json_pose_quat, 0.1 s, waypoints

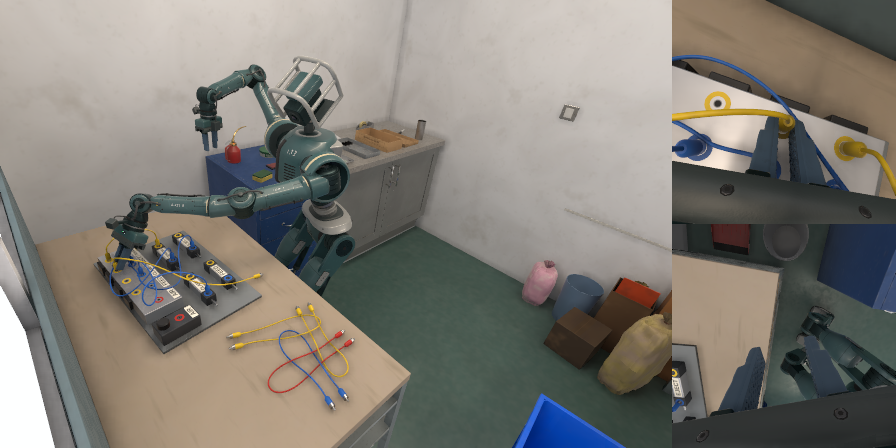R 363 -260 264, 2 1 -100, -78 -62 -2, 40. L 745 189 68, 49 28 -82, 47 -88 -2, 12. Base. Camera 594 1260 817, -43 -74 -52, -89 45 8
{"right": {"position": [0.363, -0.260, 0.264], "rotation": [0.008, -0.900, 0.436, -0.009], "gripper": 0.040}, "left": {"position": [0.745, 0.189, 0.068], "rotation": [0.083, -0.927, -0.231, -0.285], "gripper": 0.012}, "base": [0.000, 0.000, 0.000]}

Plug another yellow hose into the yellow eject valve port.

{"right": {"position": [0.362, -0.260, 0.263]}, "left": {"rotation": [0.084, -0.925, -0.230, -0.290], "gripper": 0.000}}
